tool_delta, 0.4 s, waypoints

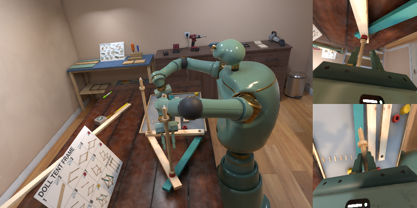R -4 688 1271, 23 96 13, 96 -24 11, 15. L -18 666 775, 5 70 -71, 100 1 7, 34. Base. Camera 825, -6 48 88, 99 12 0

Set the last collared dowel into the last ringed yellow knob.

R371564478501456480486 L500500500500500500500 B500500500
